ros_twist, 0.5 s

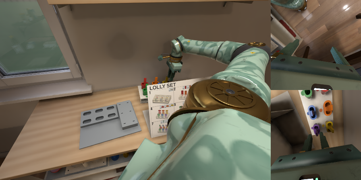R 254 -668 994, 0 0 -100, 67 -74 0, 26. L 323 430 799, 0 0 -100, 0 100 0, 110. Base. Head -54 43. Camera 102 -68 1414, 43 -60 -68, -81 -58 0

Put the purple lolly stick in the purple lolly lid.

right_twist: {linear: {x: 0.107, y: 0.129, z: 0.084}, angular: {x: 0.00, y: 0.00, z: 0.00}}
right_gripper: {position: 0.110}
left_twist: {linear: {x: 0.000, y: 0.000, z: 0.000}, angular: {x: 0.00, y: 0.00, z: 0.00}}
left_gripper: {position: 0.110}
cmd_vel: {linear: {x: 0.000, y: 0.000}, angular: {z: 0.000}}
head: {pan: 0.00, tilt: 0.00}
